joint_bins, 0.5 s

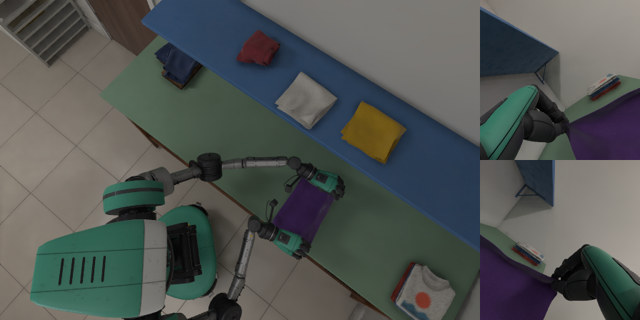R joints 60 5 -61 88 -43 -103 76, 635 -59 119, 59 -44 -68, 54 -41 74, 0, tips 16 42 125, 22 54 127, 5 46 125, -12 47 122, -28 48 110. L joints 70 19 -35 48 109 -34 -70, 799 104 123, 55 -49 -68, -50 46 -73, 0, tips 11 -39 125, 20 -46 124, 4 -50 127, -13 -47 121, -28 -49 109. Torso joints 168. Base. Camera 398 17 1219, 4 27 -96, 98 -17 0

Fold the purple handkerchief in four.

126 135 124 121 131 137 141 0 128 128 128 128 128 128 128 128 128 128 128 128 128 128 128 128 113 138 105 134 128 104 0 128 128 128 128 128 128 128 128 128 128 128 128 128 128 128 128 128 128 128
